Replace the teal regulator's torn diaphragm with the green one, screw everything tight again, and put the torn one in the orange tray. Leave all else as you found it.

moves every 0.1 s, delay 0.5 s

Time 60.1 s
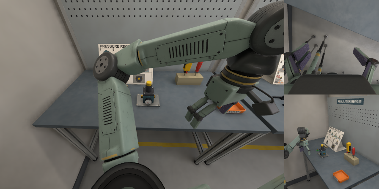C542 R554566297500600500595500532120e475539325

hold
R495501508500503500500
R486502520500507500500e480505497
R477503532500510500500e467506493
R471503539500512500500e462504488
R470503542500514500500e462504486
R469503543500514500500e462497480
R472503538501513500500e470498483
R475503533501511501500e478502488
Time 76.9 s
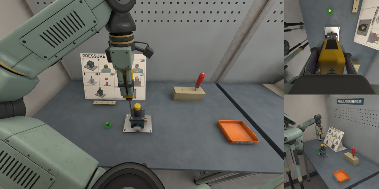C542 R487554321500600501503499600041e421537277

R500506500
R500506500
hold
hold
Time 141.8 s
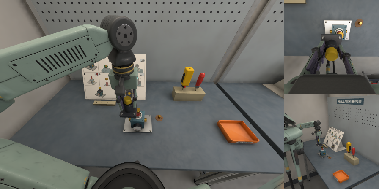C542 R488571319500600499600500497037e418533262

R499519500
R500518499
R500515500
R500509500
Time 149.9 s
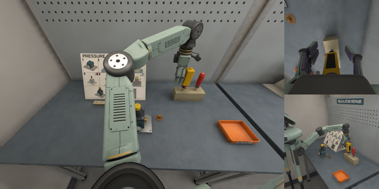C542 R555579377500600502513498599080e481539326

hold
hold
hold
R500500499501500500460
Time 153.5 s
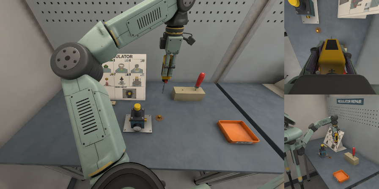C542 R527554355501600503502497600041e458529312

R453498473e468508466
R465503474e474509470
R480507475e481509478
R491507484e490506488
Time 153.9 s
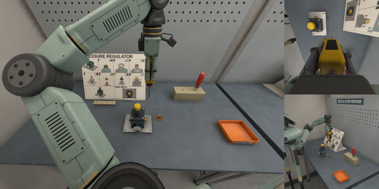C542 R506553344501600502503498600041e440532301

hold
hold
hold
R500501499
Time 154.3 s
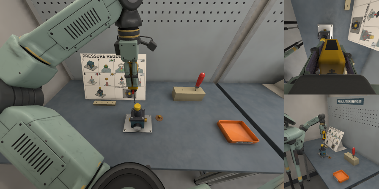C542 R490553333500600501503499600041e426535287

R500504498
R500505499
R500505500
R500506500
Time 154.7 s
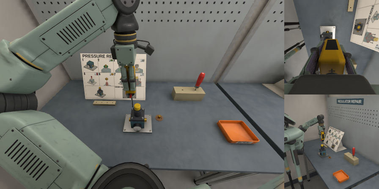C542 R488555330500600500503500600041e424536283

R500506500
hold
hold
R500506500
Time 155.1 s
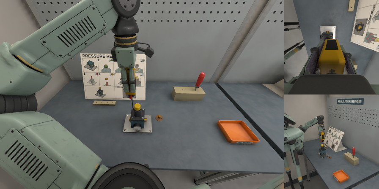C542 R488557330500600500503500600041e423537283

R500507500
R500508500
hold
hold
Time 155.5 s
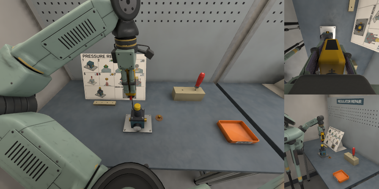C542 R488558330500600501503499600041e423538283

hold
R500508501
hold
hold
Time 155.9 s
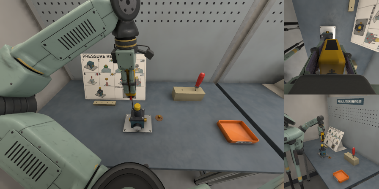C542 R488558330500600501503499600041e422538283

R500508501
hold
hold
R500508501
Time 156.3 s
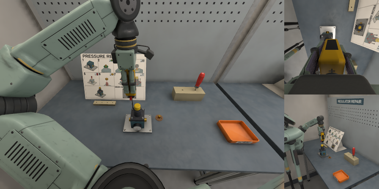C542 R488558330500600501503499600041e422538283

hold
hold
R500508500
hold
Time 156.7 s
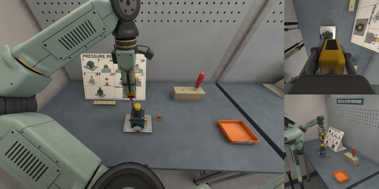C542 R488558330500600501503499600041e422538283

R500508501
R500508501
hold
hold
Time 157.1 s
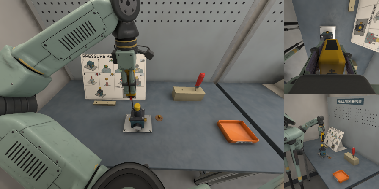C542 R488558330500600501503499600041e422538283

R500508501
hold
hold
hold
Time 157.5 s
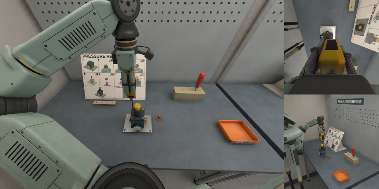C542 R488558330500600501503499600041e422538283

hold
hold
hold
hold
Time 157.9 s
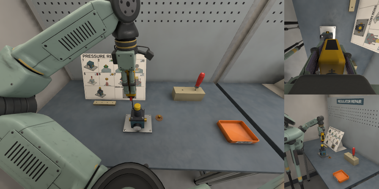C542 R488559330500600501501499600041e422538283

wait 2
R500504500500500500500
R501499500500498500500
R500492500499498500500
R500485499
R497484491
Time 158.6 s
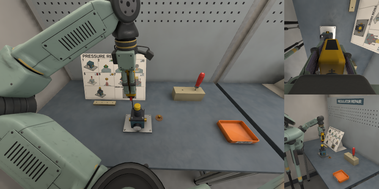C542 R488559330500600501501499600041e422538283

R494490483501502500500
R495495475e492500483
R500499472500503500500e492500483
R503503478
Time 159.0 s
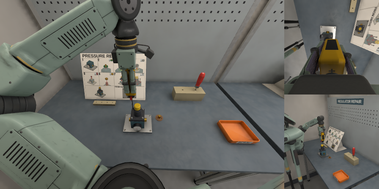C542 R488557330500600500498500600041e423537282

R504505486
R503505494
R502505498
R500505500
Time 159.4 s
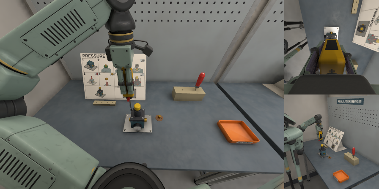C542 R486553322500600501501499600041e421536278

R500505500
R500505500
R500506500
hold
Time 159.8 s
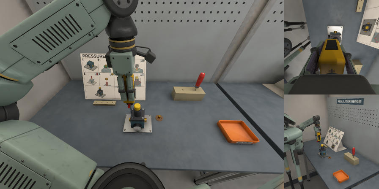C542 R488555317500600501502499600041e420537275

hold
R500507501
hold
R500508501
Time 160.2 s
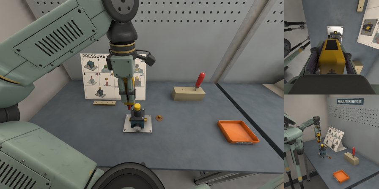C542 R488557317500600501502499600041e419538275

hold
hold
hold
R500508500
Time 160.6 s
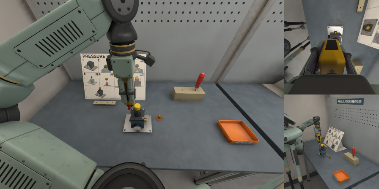C542 R488557317500600501502499600041e419538276

hold
R500508501
R500508501
hold
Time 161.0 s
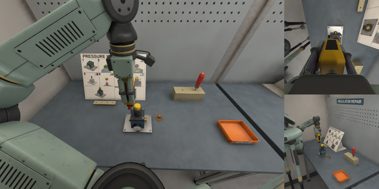C542 R488558317500600501502499600041e419538276

hold
R500508501
hold
R500508501
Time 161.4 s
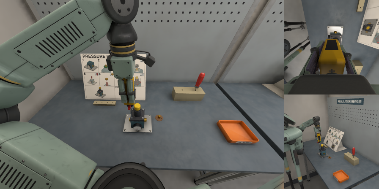C542 R488558317500600501502499600041e419538275

hold
R500508501
R500509501
hold
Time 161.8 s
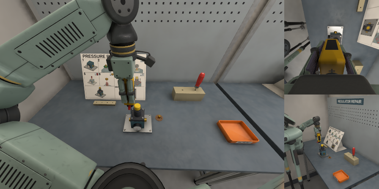C542 R488558317500600501502499600041e419538276

hold
hold
hold
hold
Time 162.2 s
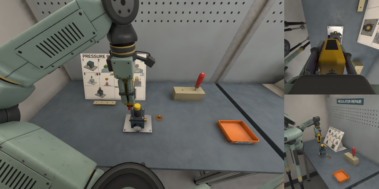C542 R488558317500600501502499600041e419538276

R500508500
hold
hold
R500508501499502500500
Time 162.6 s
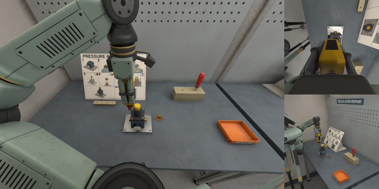C542 R488558317500600501502499600041e419538276

hold
hold
hold
hold
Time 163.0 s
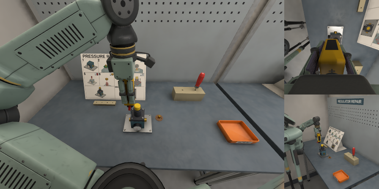C542 R488559317500600501501499600041e419538275

R500503500500500500500
R500499500500498500500
R500492500
R502485500
R509483496
R517490494500501500500
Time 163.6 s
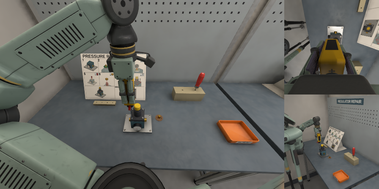C542 R488559317500600501500499600041e419538275

R525496496500503500500
R528499500500503500500
R523503503500502500500
R514505504
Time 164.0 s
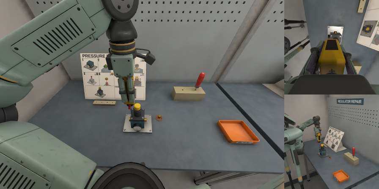C542 R488556317500600500499500600041e420536275

R506505502
R502504501
R500505500
R499505500
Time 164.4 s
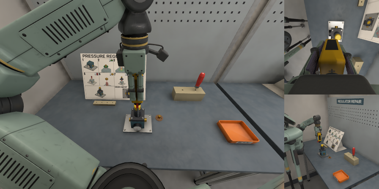C542 R497553316500600501502499600041e424531279

R499506500
R500506500
hold
hold
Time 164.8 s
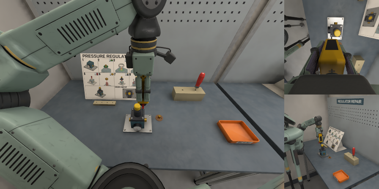C542 R501556317500600501502499600041e426531281

R500506501
R500508500
hold
hold
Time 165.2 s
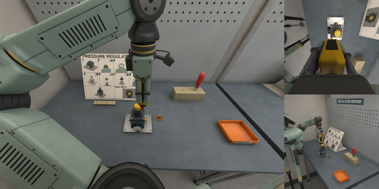C542 R501557317500600501502499600041e425532281

R500508501499501500500
hold
R500508501
hold
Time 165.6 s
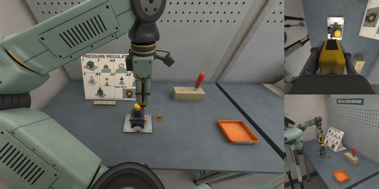C542 R501558317500600501502499600041e425532281

hold
R500508500
hold
R500508501
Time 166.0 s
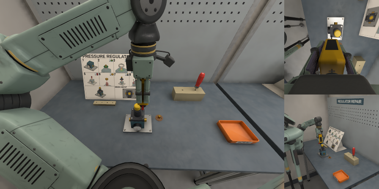C542 R501558317500600501503499600041e425532281

R500508501
hold
R500508500
hold
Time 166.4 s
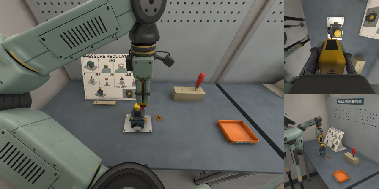C542 R501558317500600501503499600041e425532281

R500509501
hold
hold
hold
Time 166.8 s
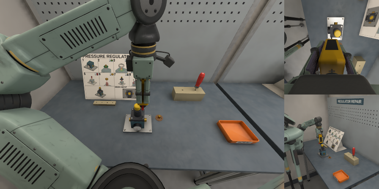C542 R501558317500600501503499600041e425532281

R500509500
hold
hold
hold
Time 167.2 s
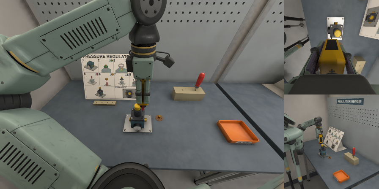C542 R501558317500600501503499600041e425532282

hold
hold
hold
hold
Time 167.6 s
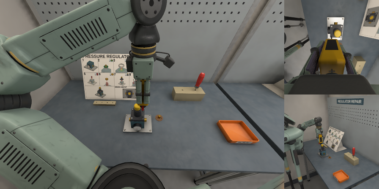C542 R501559317500600501503499600041e425532281

hold
hold
hold
R500504501500500500500
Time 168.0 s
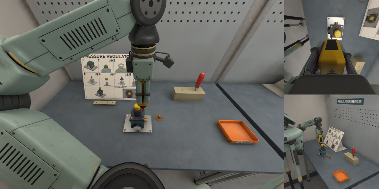C542 R501559317500600501501499600041e425532281

R500499501500498500500
R500492501500498500500
R500485501
R504483508
R507490517500501500500
R504496526499502500500e510496513
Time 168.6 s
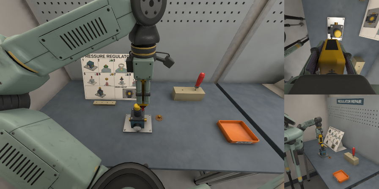C542 R501559317500600501500499600041e425532281

R499500527500503500500e507500512
R497503521e503503508
R496505514501501500500e499505505
R497505507e498504502
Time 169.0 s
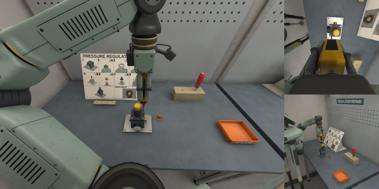C542 R502554319500600501499499600041e427529281

R499505502e497503500
R500505499e498502499
R500505499e498502499
R500505500
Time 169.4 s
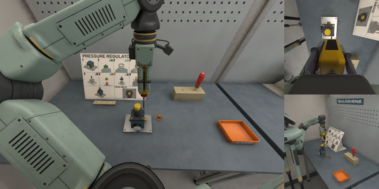C542 R502554329500600500502500600041e430529286

R500506500
hold
R500504500
hold
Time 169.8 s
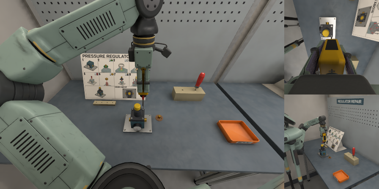C542 R501557330500600500502500600041e430530287

hold
R500506501
R500507501
hold
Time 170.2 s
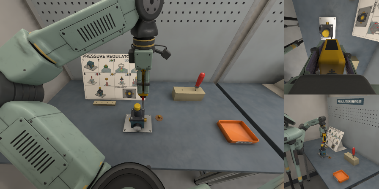C542 R501558330500600501502499600041e429531287

hold
R500507500
hold
R500507501
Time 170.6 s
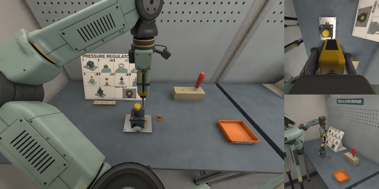C542 R501558330500600501502499600041e429531287

R500507501
hold
R500507500
hold
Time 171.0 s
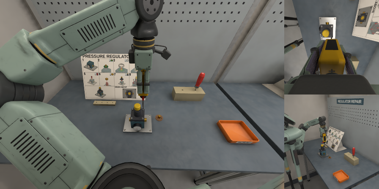C542 R501558330500600501502499600041e429531287

R500507501
R500508501
hold
hold
